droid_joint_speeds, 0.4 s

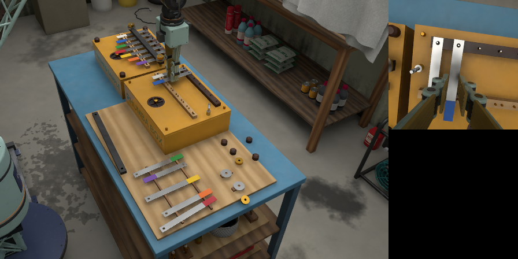R joints 4 34 93 0 53 -3, 830 -51 158, 0 0 -100, 0 -100 0, 20. Torso joints 17. Base. Camera 206 -1215 1072, 39 62 -68, 86 -51 3

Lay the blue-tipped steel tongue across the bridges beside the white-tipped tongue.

[0.00, 0.01, 0.01, 0.00, -0.01, 0.00, 0.93, 0.000, 0.000, 0.000, 0.000]
